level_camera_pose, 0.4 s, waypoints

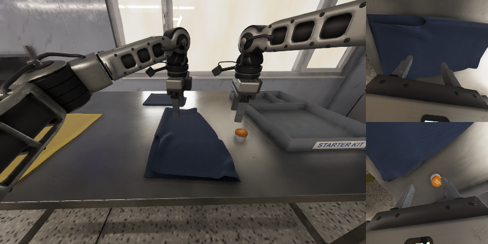R 186 184 385, 2 100 8, 18 -9 98, 69. L -15 185 419, 2 100 8, 17 -9 98, 71. Base. Head 10 30. Camera 326, 0 50 87, 100 0 0
R546546346502600508518491598069 L496546355502600508517491598071 B500500500 E500500

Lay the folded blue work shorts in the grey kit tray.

R547546346502600509518491598069 B500500569
